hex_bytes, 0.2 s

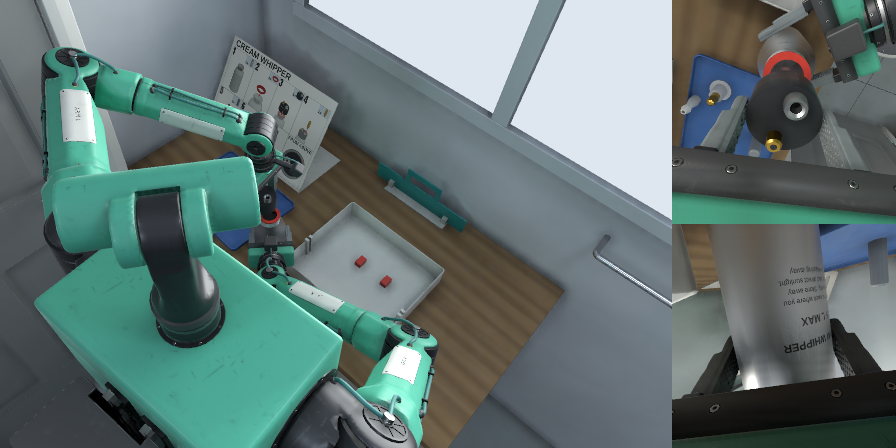R -87 1163 822, -11 30 95, -99 0 -11, 79. L -102 1025 826, 0 100 0, -54 0 -84, 66. Base. Camera 1270, 6 80 59, 100 -7 0

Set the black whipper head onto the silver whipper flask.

8008008008008008005FA83480183F80191E8007D1800800800
